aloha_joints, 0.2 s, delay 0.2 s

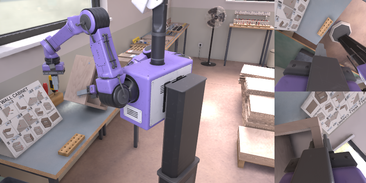R joints 92 22 61 102 -20 55 134, 590 59 1011, 81 49 -32, -25 78 57, 22. L joints 168 1 -5 108 20 -71 -28, 460 281 1170, 0 -1 -100, -67 -74 1, 0. Torso joints 828. Base. Camera -581 837 1663, 61 -68 -42, -74 -67 1
[2.937, 0.021, -0.085, 1.892, 0.341, -1.232, -0.480, 0.00, 1.602, 0.380, 1.061, 1.788, -0.350, 0.954, 2.339, 0.24, 0.828, 0.000, 0.000, 0.000]

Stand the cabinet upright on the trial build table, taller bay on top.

[2.936, 0.021, -0.085, 1.890, 0.341, -1.231, -0.480, 0.00, 1.586, 0.605, 1.158, 1.864, -0.384, 0.770, 2.529, 0.00, 0.828, 0.000, 0.000, 0.000]
